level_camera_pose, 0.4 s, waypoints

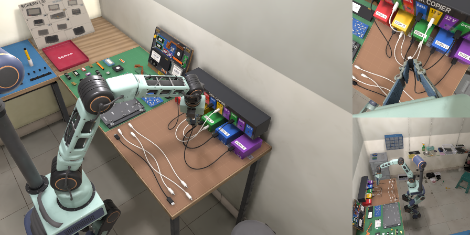R 64 935 959, 5 94 33, 98 1 -18, 16. Base. Camera 1082, -1 69 72, 100 1 0
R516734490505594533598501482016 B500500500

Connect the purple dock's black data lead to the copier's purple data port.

R542732480520594528581500441000
